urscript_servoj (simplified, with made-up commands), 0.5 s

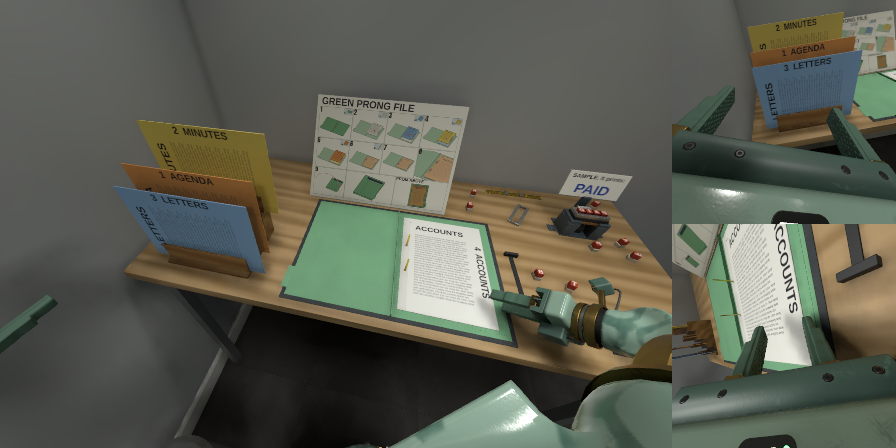R joints -61 34 41 122 -91 36 -3, 259 -455 40, 75 23 -62, -40 -59 -70, 43. L joints -6 51 15 116 -75 40 -89, 487 321 233, 75 -65 -7, -63 -69 -35, 110. Torso joints 331. Base. Head -22 46. Camera 143 -30 547, 65 -26 -72, -37 -93 0
right: servoj([-1.0619, 0.5894, 0.7156, 2.1283, -1.5910, 0.6214, -0.0514])
right: rq_move(156)
left: servoj([-0.1127, 0.8856, 0.2634, 2.0199, -1.3110, 0.6994, -1.5549])
left: rq_move(0)
set_torso([0.331])
set_base([0.000, 0.000, 0.0000])
set_head([-0.3809, 0.7988])

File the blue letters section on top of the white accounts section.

right: servoj([-1.0519, 0.5688, 0.7826, 2.2142, -1.7354, 0.7054, 0.0712])
set_base([0.000, 0.000, 0.0003])
